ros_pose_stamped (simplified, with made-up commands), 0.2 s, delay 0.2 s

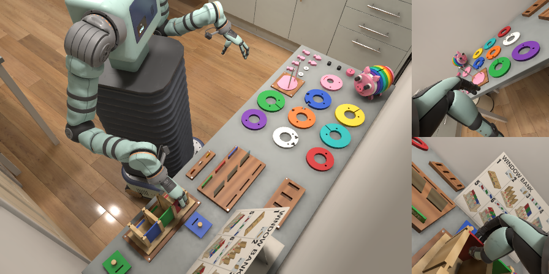R 317 -465 101, 5 -2 -100, 89 -45 6, 16, tips 12 25 104, 18 54 106, 4 53 105. L 341 216 139, 0 0 -100, -100 0 0, 81, tips 13 10 103, 18 -89 104, 3 -90 105. Base. Camera 535 -814 1023, -18 54 -82, 96 28 -3
right_pose: {position: {x: 0.3169, y: -0.4654, z: 0.1011}, orientation: {x: 0.850, y: 0.526, z: 0.019, w: 0.022}}
right_gripper: {position: 0.0155}
right_thumb: {thumb_x: 0.0125, thumb_y: 0.0252, thumb_z: 0.1042}
right_index: {index_x: 0.0180, index_y: 0.0537, index_z: 0.1057}
right_middle: {middle_x: 0.0036, middle_y: 0.0530, middle_z: 0.1049}
left_pose: {position: {x: 0.3412, y: 0.2160, z: 0.1391}, orientation: {x: 0.707, y: -0.707, z: -0.001, w: 0.000}}
left_gripper: {position: 0.0806}
left_thumb: {thumb_x: 0.0127, thumb_y: 0.0103, thumb_z: 0.1033}
left_index: {index_x: 0.0178, index_y: -0.0890, index_z: 0.1043}
left_middle: {middle_x: 0.0034, middle_y: -0.0895, middle_z: 0.1052}
base: {forward: 0.0000, left: 0.0000, turn_left: 0.000}

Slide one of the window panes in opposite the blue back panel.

right_pose: {position: {x: 0.3196, y: -0.4631, z: 0.1386}, orientation: {x: 0.850, y: 0.526, z: 0.019, w: 0.022}}
right_gripper: {position: 0.0165}
right_thumb: {thumb_x: 0.0126, thumb_y: 0.0248, thumb_z: 0.1042}
right_index: {index_x: 0.0177, index_y: 0.0534, index_z: 0.1057}
right_middle: {middle_x: 0.0036, middle_y: 0.0532, middle_z: 0.1050}
left_pose: {position: {x: 0.3414, y: 0.2159, z: 0.1391}, orientation: {x: 0.707, y: -0.707, z: 0.000, w: 0.001}}
